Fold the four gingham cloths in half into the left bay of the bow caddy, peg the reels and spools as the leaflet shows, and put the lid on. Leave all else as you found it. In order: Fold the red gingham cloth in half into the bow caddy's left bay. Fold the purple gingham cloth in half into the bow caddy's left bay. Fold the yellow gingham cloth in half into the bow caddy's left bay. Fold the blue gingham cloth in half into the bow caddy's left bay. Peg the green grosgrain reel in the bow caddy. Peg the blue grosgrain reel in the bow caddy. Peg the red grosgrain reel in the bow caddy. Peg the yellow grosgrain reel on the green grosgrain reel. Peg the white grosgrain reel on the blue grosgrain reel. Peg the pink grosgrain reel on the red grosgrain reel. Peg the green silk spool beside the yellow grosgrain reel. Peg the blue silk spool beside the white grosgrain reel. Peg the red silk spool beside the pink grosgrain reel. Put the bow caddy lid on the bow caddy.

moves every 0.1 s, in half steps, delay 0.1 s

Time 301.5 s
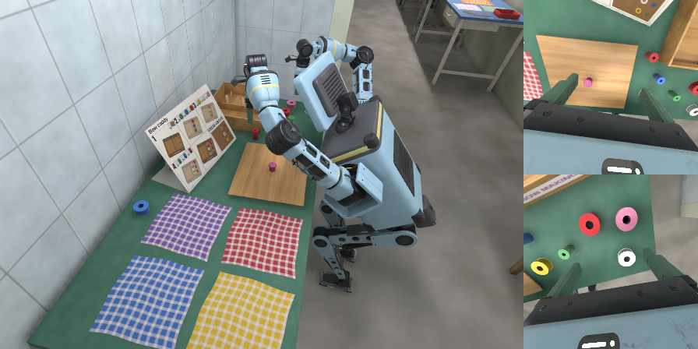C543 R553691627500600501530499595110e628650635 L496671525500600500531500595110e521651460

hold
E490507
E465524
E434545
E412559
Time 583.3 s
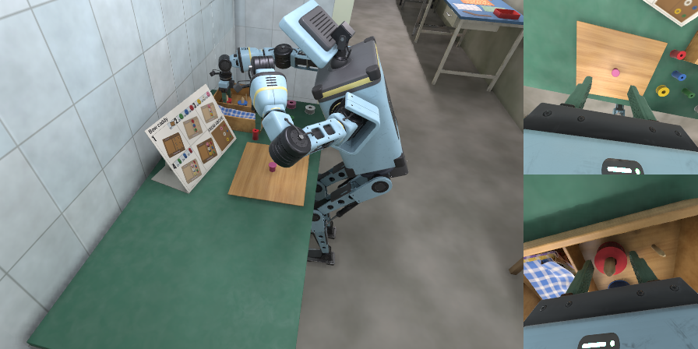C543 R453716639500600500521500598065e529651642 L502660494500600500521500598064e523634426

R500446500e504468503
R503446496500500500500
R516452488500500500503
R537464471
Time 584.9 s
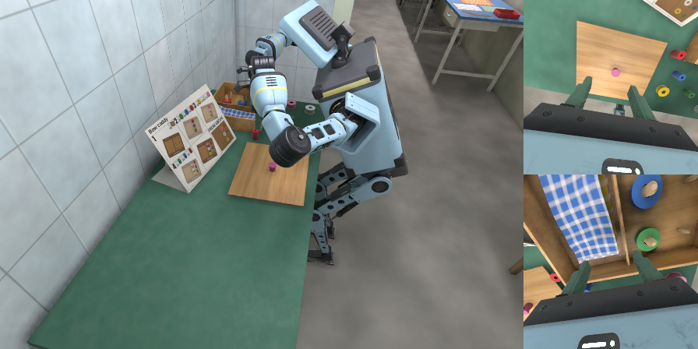C543 R496699605499600500521500598076e546631663 L502660494500600500521500598064e523634426

R568498444499500498504
R570498443
R568498444499500498500
R567502442e485484474
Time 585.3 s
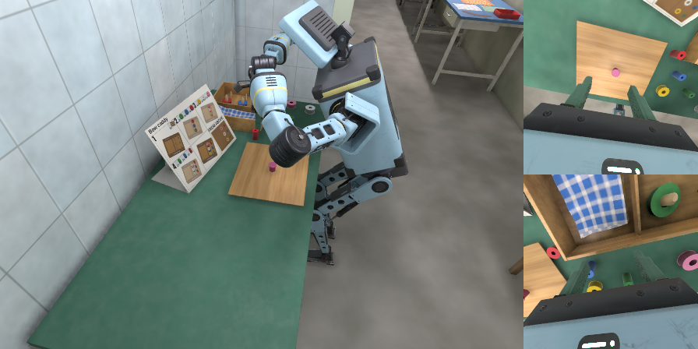C543 R511698592499600500521500598080e544627660 L502660494500600500521500598064e523634426

R565508441
R565514441
R562518440
R562518440
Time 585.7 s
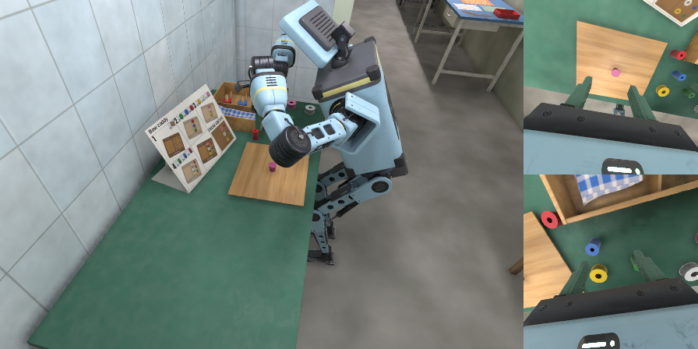C543 R525700579499600500521500598080e539625651 L502660494500600500521500598064e523634426

R560516441499500498500e469496442
R556514446e472492440
R548514452
R538510463
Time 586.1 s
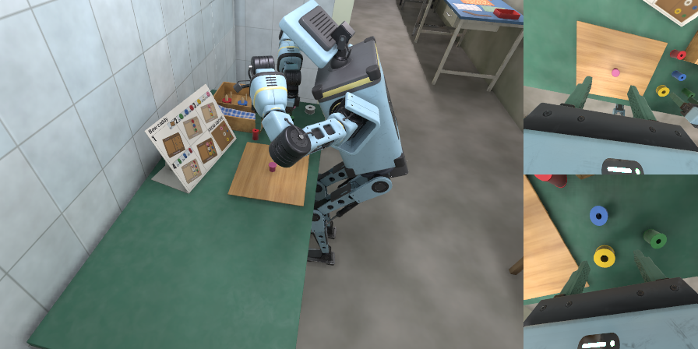C543 R538704567500600500521500598080e533624639 L502660494500600500521500598064e523634426

R526506476
R511504490
hold
R500500500502500499500
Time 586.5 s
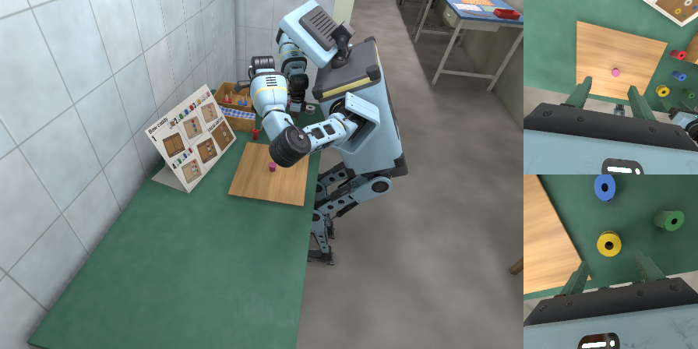C543 R542705562500600499521501598080e531624635 L502660494500600500521500598064e523634426

hold
hold
R498508501
R496518502
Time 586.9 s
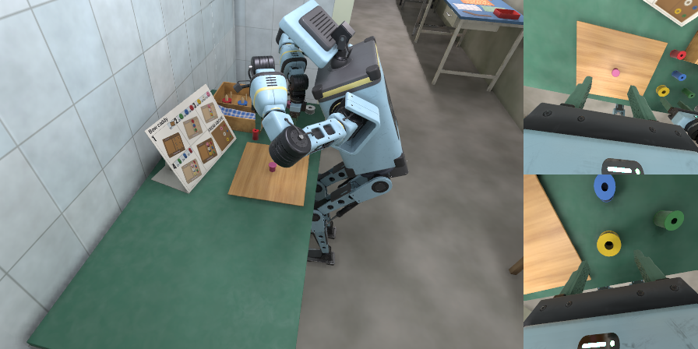C543 R542705562500600500521500598080e531625634 L502660494500600500521500598064e523634426

R496526500
R495532498
R496538500
R496540500
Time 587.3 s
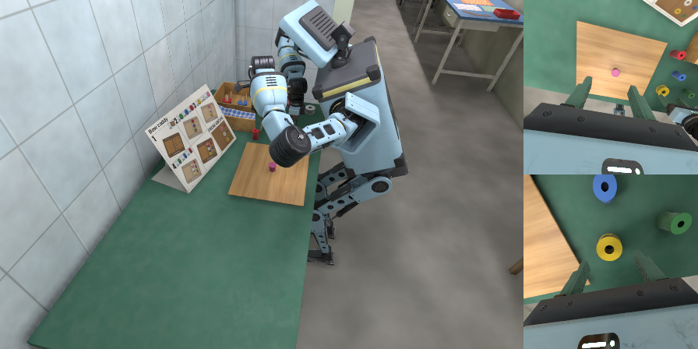C543 R541712562500600500521500598080e529629633 L502660494500600500521500598064e523634426

R497538499
R497530499
R498526501
R500524500e496508496
